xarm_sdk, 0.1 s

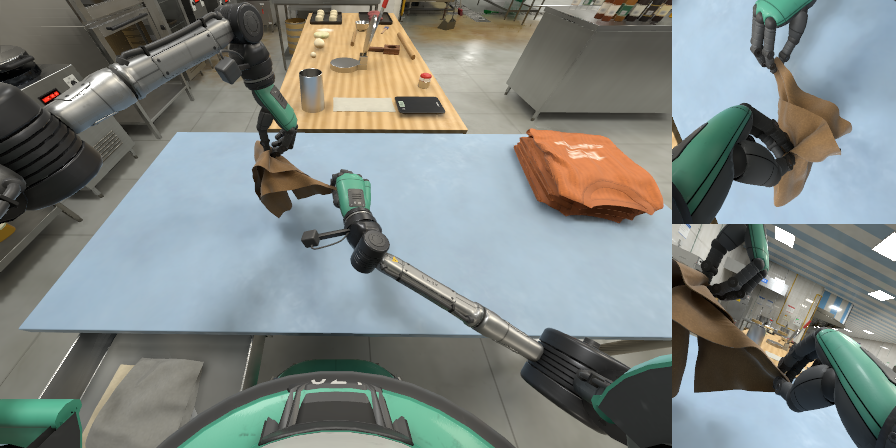R 521 1 942, 71 26 -65, 69 -5 73, 0, tips 16 43 122, 21 57 125, 4 56 124, -12 52 122, -28 55 110. L 575 156 1020, 1 46 -89, 4 88 46, 0, tips 16 -43 123, 21 -59 125, 4 -57 125, -13 -53 122, -28 -54 109. Base. Head 0 48. Camera 113 0 1334, 61 0 -80, 0 -100 0
right.set_servo_cartesian([520.8, 1.3, 942.4, 131.9, -12.5, 99.2])
right.set_gripper_position(0)
right.move_thumb(16.2, 43.4, 121.8)
right.move_index(20.7, 56.8, 125.1)
right.move_middle(4.1, 56.3, 123.9)
right.move_ring(-12.2, 52.2, 121.9)
right.move_little(-27.8, 55.0, 109.6)
left.set_servo_cartesian([574.6, 156.2, 1020.3, 152.3, -0.3, 177.7])
left.set_gripper_position(0)
left.move_thumb(16.3, -43.0, 122.6)
left.move_index(21.0, -58.6, 125.4)
left.move_middle(4.1, -57.1, 124.7)
left.move_ring(-12.9, -52.6, 121.9)
left.move_little(-27.6, -54.2, 109.5)
base.move(0.0, 0.0, 0.0)
head.move(0.0, 48.0)

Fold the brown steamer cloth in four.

right.set_servo_cartesian([513.8, 8.0, 942.1, 132.0, -12.2, 99.5])
right.move_thumb(17.2, 53.0, 117.9)
right.move_index(20.7, 49.0, 122.5)
right.move_middle(4.2, 54.5, 123.2)
right.move_ring(-12.2, 52.1, 121.9)
right.move_little(-27.7, 55.0, 109.6)
left.set_servo_cartesian([568.5, 163.5, 1020.2, 152.3, -0.3, 177.7])
left.move_thumb(17.2, -53.7, 118.4)
left.move_index(20.4, -49.0, 122.1)
left.move_middle(4.4, -54.2, 123.7)
left.move_ring(-12.9, -53.3, 121.8)
base.move(0.1, 0.0, 0.0)
